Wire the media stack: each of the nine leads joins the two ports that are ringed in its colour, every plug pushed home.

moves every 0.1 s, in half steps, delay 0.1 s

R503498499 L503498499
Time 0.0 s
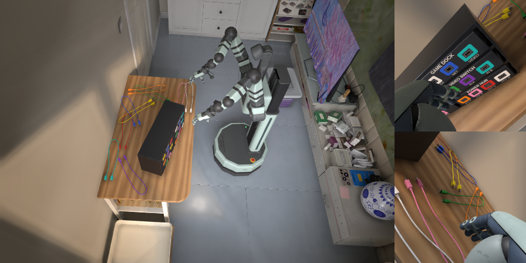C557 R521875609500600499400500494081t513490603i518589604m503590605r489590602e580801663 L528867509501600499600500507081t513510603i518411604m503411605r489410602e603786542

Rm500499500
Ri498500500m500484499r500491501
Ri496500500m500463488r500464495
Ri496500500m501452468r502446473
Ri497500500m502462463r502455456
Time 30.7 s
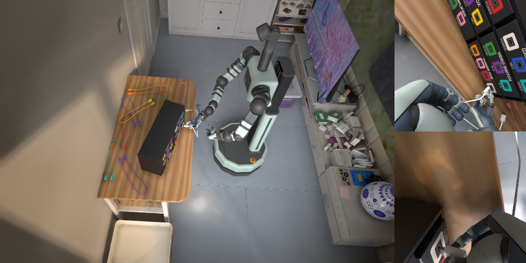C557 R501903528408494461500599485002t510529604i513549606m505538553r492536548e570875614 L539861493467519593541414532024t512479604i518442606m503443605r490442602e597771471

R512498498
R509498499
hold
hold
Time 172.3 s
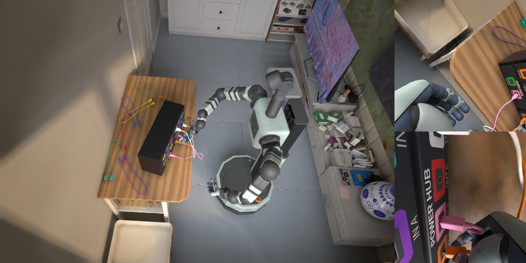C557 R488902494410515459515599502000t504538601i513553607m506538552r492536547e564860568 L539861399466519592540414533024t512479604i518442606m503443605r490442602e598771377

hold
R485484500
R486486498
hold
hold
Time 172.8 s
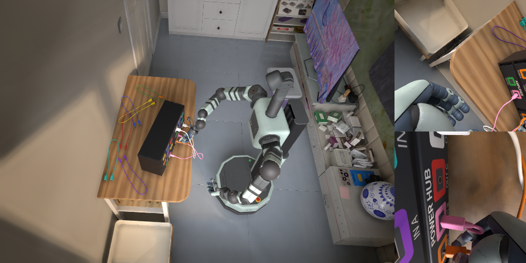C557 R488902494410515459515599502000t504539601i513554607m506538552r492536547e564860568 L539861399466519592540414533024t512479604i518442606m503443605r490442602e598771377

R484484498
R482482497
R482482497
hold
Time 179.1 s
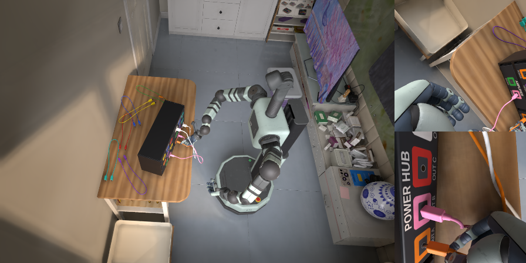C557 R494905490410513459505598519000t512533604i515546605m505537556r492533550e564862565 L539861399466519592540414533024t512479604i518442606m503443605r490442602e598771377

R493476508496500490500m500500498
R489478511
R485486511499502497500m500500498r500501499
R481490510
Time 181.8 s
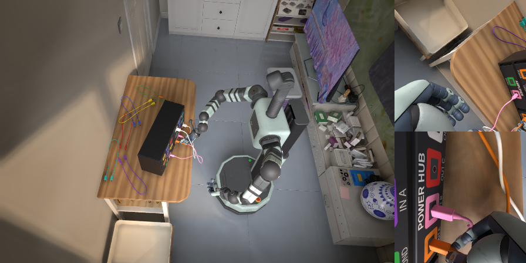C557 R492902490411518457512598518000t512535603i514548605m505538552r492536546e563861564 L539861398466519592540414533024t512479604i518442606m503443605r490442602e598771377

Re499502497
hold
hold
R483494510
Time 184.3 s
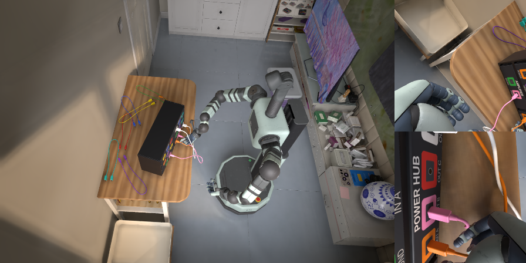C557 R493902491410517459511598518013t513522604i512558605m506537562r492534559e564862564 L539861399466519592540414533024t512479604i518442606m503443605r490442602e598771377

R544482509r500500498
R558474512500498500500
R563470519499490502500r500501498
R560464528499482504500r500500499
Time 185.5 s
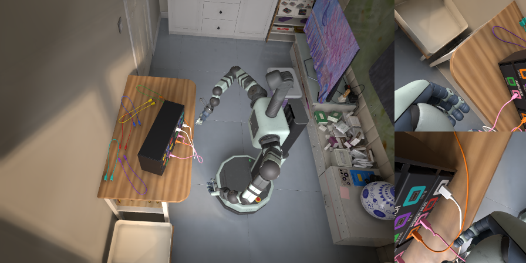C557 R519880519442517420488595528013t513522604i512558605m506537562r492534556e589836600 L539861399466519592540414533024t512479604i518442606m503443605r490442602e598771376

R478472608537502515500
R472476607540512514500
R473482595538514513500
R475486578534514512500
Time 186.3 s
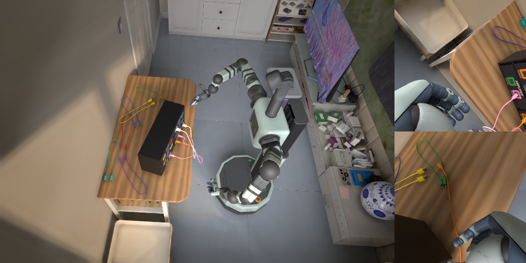C557 R510873554431540439480571568013t513522604i512558605m506537562r492534556e599823605 L539861399466519592540414533024t512479604i518442606m503443605r490442602e598771376

hold
hold
R503498499
R503498499
R503498497
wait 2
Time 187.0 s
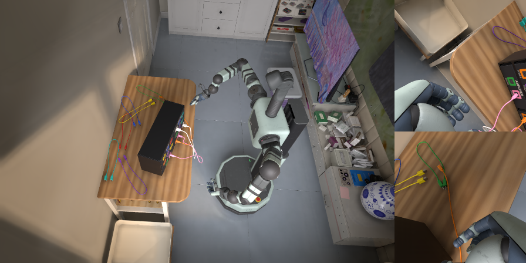C557 R510873554431539439480570568013t513522604i512558605m506537562r492534556e599823605 L539861399466519592540414533024t512479604i518442606m503443605r490442602e598771376

hold
B503501497
B512506488
B524512475
B536518462
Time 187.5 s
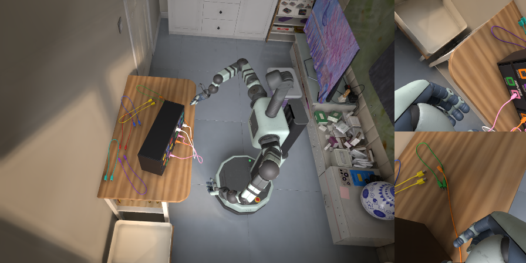C557 R509873556429539441482571568013t513522604i512558605m506537562r492534556e598823604 L535860400468519593541415532024t512479604i518442606m503443605r490442602e589771375

B545521453
B551524447
B553525445
B552524447
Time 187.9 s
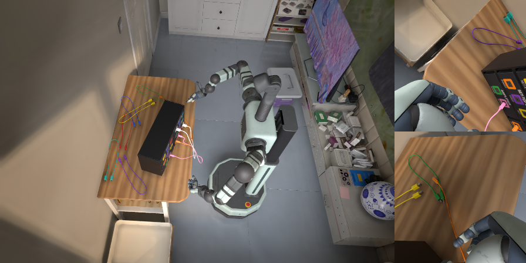C557 R502873561423539450491570570013t513522604i512558605m506537562r492534556e597823599 L508861404480519596544414526024t512479604i518442606m503443605r490442602e562771373

B547521452
B539518459
B528513469
B516508482
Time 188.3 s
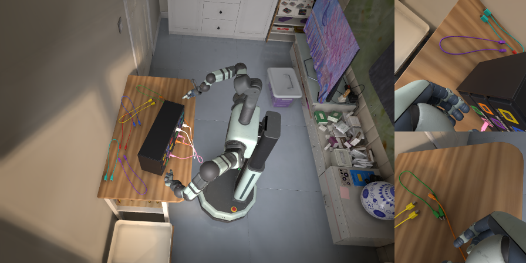C557 R494874571416540463502570571013t513522604i512558605m506537562r492534556e595823593 L474861414496519598548414519024t512479604i518442606m503443605r490442602e522770376

hold
hold
hold
hold
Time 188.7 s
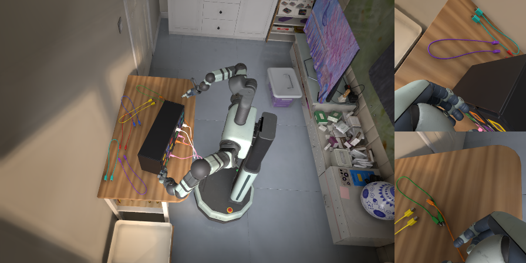C557 R495873572415539465503570571013t513522604i512558605m506537562r492534556e595823592 L472860416498519598549415518024t512479604i518442606m503443605r490442602e520770376

hold
hold
hold
hold
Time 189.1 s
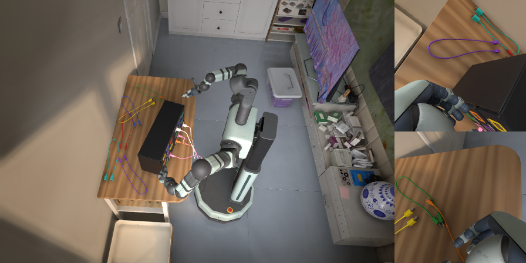C557 R494874572415540465504571571013t513522604i512558605m506537562r492534556e595823592 L471861416498519598548414518024t512479604i518442606m503443605r490442602e520771376

hold
hold
R491506507505502498500
R477512514513504494500
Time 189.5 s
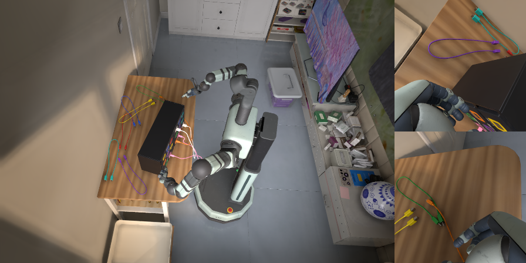C557 R494874573415540465504570571013t513522604i512558605m506537562r492534556e593824592 L472861416498519598548414518024t512479604i518442606m503443605r490442602e520771376

R462522525525508491500
R446530538535512488500
R429538547541514484500
R419546551548518483500
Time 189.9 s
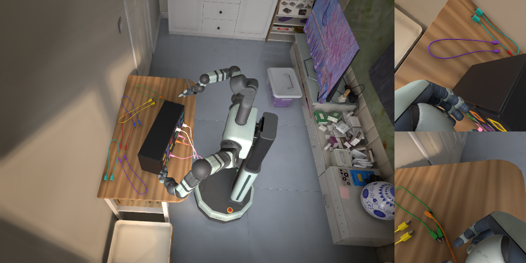C557 R486878579416550477512557581013t513522604i512558605m506537562r492534556e582830592 L471861416498519598548414518024t512479604i518442606m503443605r490442602e520771376

R416554552551518482500e382550455
R421560552549518481500e394542447
R431560548544516483500
R443556540538514487500
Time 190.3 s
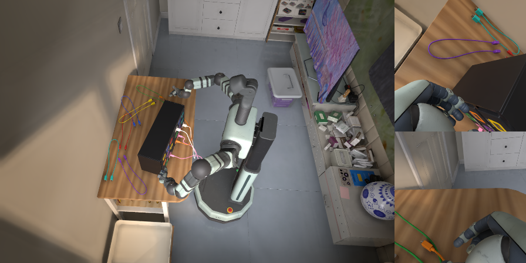C557 R468891591423564508529523593013t513522604i512558605m506537562r492534556e558840583 L471861416498519598548414518024t512479604i518442606m503443605r490442602e520771376

R462542530527510492500
R477526519517506496500
R492512510509502499500
hold
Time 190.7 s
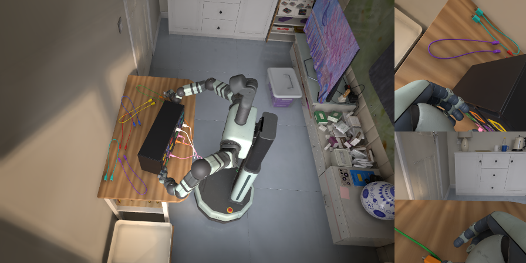C557 R458900598430566527537501593013t513522604i512558605m506537562r492534556e545843574 L471861416498519598548414518024t512479604i518442606m503443605r490442602e520770376

hold
R502498501
hold
hold
R492506503500504500500
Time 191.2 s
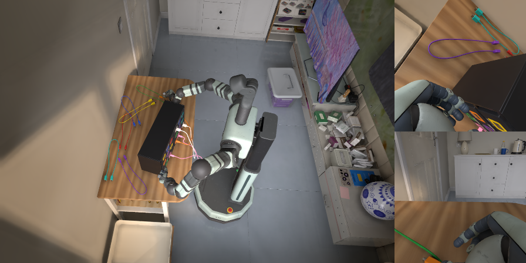C557 R458901599430565528537500593013t513522604i512558605m506537562r492534556e544843573 L471861416498519598548414518024t512479604i518442606m503443605r490442602e520770376

R483512506500508500500
R475522507500512500500
R474530511500514500500
R483530506
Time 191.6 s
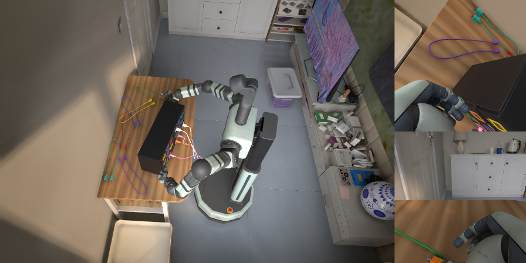C557 R454904600431566532542500591013t513522604i512558605m506537562r492534556e539844568 L471861416498519598548414518024t512479604i518442606m503443605r490442602e520770376

R495524502500504500500
R501516498
R501508496
R499502491
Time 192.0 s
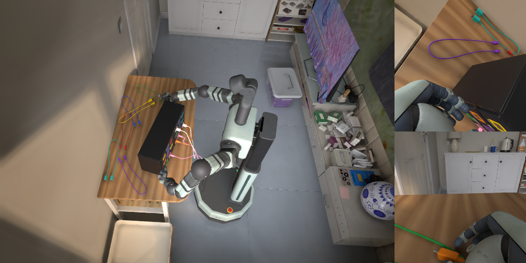C557 R451910601433566535546500589013t513522604i512558605m506537562r492534556e534847561 L471861416498519598548414518024t512479604i518442606m503443605r490442602e520770376

R497500490
R497500490
R499500491
R500502494
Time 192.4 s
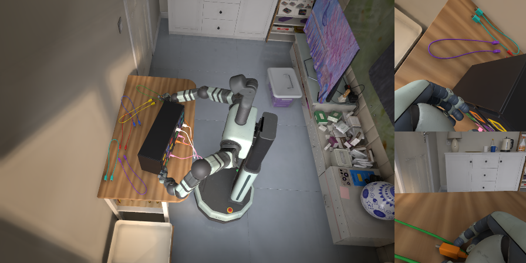C557 R450910599433566535546500589013t513522604i512558605m506537562r492534556e533848559 L471861416498519598548414518024t512479604i518442606m503443605r490442602e520770376

R501504498
R503504499
R503504499i500499500
hold
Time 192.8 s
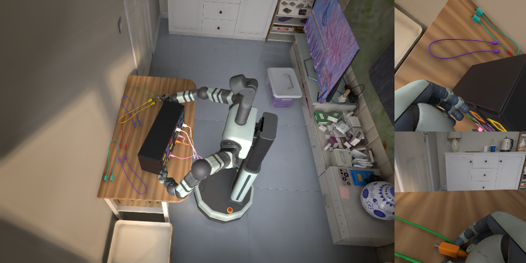C557 R450911598433566535546500589013t513522604i513558605m506537562r492534556e532848558 L471861416498519598548414518024t512479604i518442606m503443605r490442602e520770376

R502504501
hold
hold
R504504501t500502500
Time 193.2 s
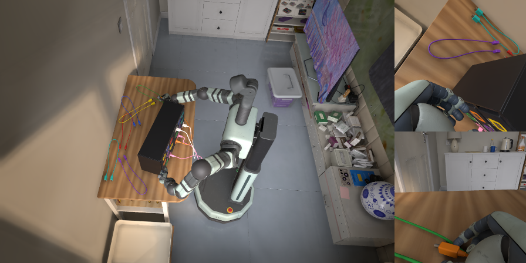C557 R450911598433566535546500589013t513522604i513557605m506537562r492534556e532848558 L471861416498519598548414518024t512479604i518442606m503443605r490442602e520771376

R506504502500498500500t500505500i500496500
R507504505500496500500
R507502505t500504500i500496500
R505502504498496499500t500504500i500496500
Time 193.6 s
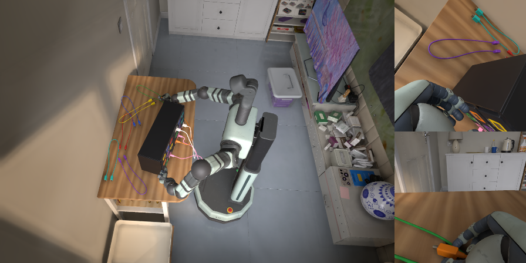C557 R451911599433565534545499589007t513526604i513554605m505537562r492534555e533848559 L471861416498519598548414518024t512479604i518442606m503443605r490442602e520771376

R506502502t500504500i500496500
Rt500504500i500496500
R504502501t500504500i500496500
Rt499500500i500498500
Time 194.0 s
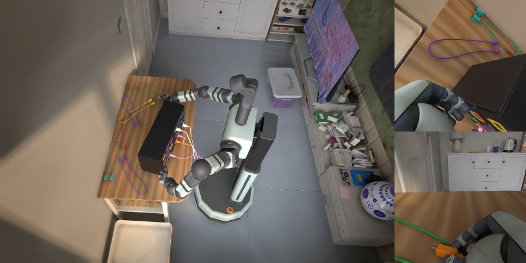C557 R451911600432566533544500590003t513529605i513552606m505537562r492534555e534848560 L471861416498519598548414518024t512479604i518442606m503443605r490442602e520771376

Rt500507498i501493498r500500499
R503502499t501513496i502487496m500500497r500500497
Rt501517494i502484494
R503498499
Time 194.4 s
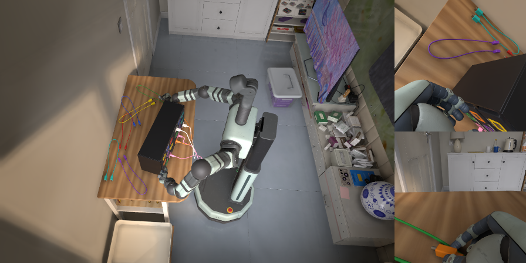C557 R451911600432566533544500590001t513530605i514550606m505537561r492534554e534848560 L471861416498519598548414518024t512479604i518442606m503443605r490442602e520771376

R503494499m500500497r500500498
R503484499r500500498
R502472501m500500497r500500498
R502460501m500500497r500500498
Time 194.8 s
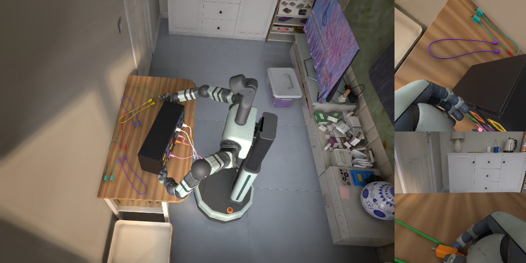C557 R451908599432566533544500590000t512531604i513550606m506537557r492534551e535846562 L471861416498519598548414518024t512479604i518442606m503443605r490442602e520770376

R504454501
R502460501m500500498r500501498
R502474501m500500498r500501498
R503486499
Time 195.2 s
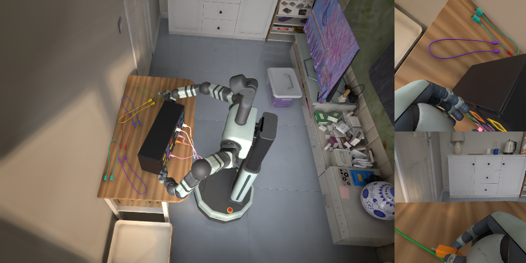C557 R451901600432566533544500590000t512531604i513550606m506537555r492534549e536843565 L471861416498519598548414518024t512479604i518442606m503443605r490442602e520770376

hold
Rm500501499r500501499
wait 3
R502500501
hold
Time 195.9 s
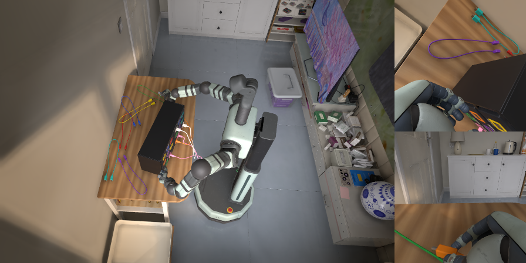C557 R451900600432566533544500590001t512531604i513550606m506538553r492536547e536843566 L471861416498519598548414518024t512479604i518442606m503443605r490442602e520770376

R504500501
hold
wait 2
R510496496494498504500
R523490492489498506500
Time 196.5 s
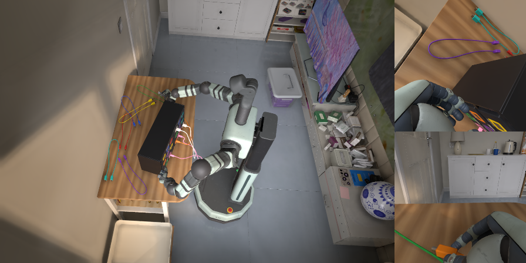C557 R451900600432566533544500590001t512531604i513550606m506538553r492536547e536843566 L471861416498519598548414518024t512479604i518442606m503443605r490442602e520770376

R538482487480496511500
R551476480474494516500
R564468476467494519500
R572464471461494521500
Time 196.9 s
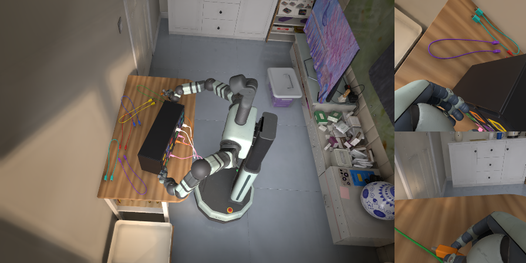C557 R458897596426564522540515590001t512531604i513550606m506538553r492536547e546843575 L471861416498519598548414518024t512479604i518442606m503443605r490442602e520770376

R575464470459492522500e596494550
R575464470457490521500
R575466470457490521500
R573466469458490520500
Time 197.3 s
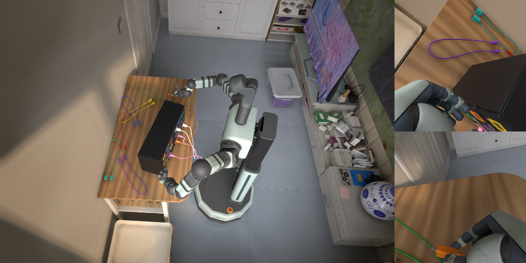C557 R473889590416554500530547583001t512531604i513550606m506538553r492536547e567841586 L471861416498519598548414518024t512479604i518442606m503443605r490442602e520771376

R566470471461490517500
R554474474468492515500
R540482482476494512500
R526488489484496507500
